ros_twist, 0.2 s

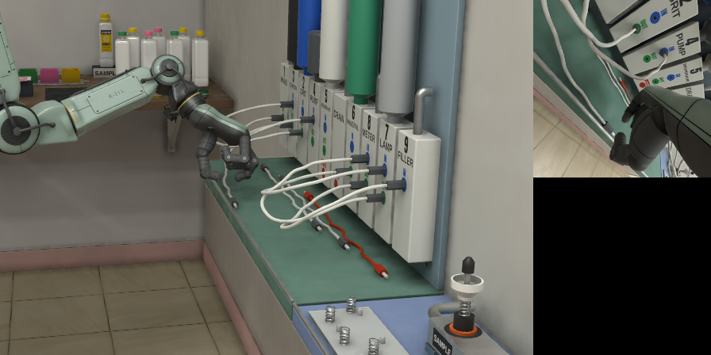R 591 -4 51, -5 -47 -88, 99 -10 0, 13, tips 23 34 128, 24 78 131, 8 52 89, -13 49 80. Camera 163 -1747 552, 27 93 -26, 96 -28 2

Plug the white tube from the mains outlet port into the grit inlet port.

twist: {linear: {x: 0.002, y: 0.004, z: -0.015}, angular: {x: 0.00, y: 0.00, z: 0.00}}
gripper: {position: 0.013}
thumb: {thumb_x: 0.000, thumb_y: 0.000, thumb_z: 0.000}
index: {index_x: 0.000, index_y: 0.000, index_z: 0.000}
middle: {middle_x: 0.000, middle_y: 0.000, middle_z: 0.000}
ring: {ring_x: 0.000, ring_y: 0.000, ring_z: 0.000}
